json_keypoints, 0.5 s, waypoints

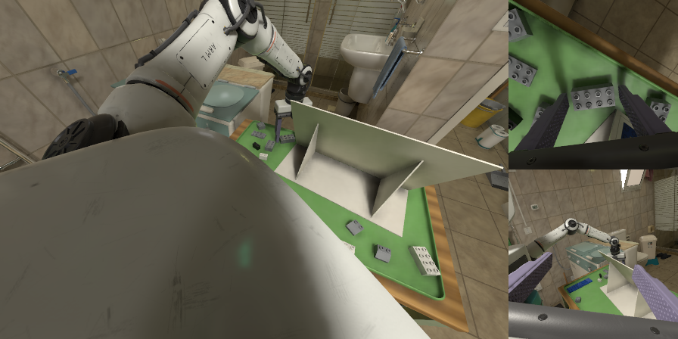R 435 -206 448, -3 100 -7, 94 1 -34, 128. L 532 488 23, 0 0 -100, 94 -33 0, 80. Base. Head 59 50. Camera 110 66 499, 33 55 -77, 86 -52 0
{"right": {"points": [439.4, -326.0, 456.3, 365.8, -206.9, 472.9, 505.1, -205.8, 423.0]}, "left": {"points": [531.5, 488.1, 143.1, 579.0, 471.5, 23.2, 484.7, 504.4, 22.9]}, "base": [0.0, 0.0, 0.000], "head": [1.027, 0.874]}

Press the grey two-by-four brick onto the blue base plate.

{"right": {"points": [438.5, -326.9, 456.3, 365.1, -207.7, 473.0, 504.4, -206.8, 422.9]}, "left": {"points": [529.0, 488.5, 148.1, 563.5, 476.6, 28.2, 494.8, 500.4, 28.1]}}
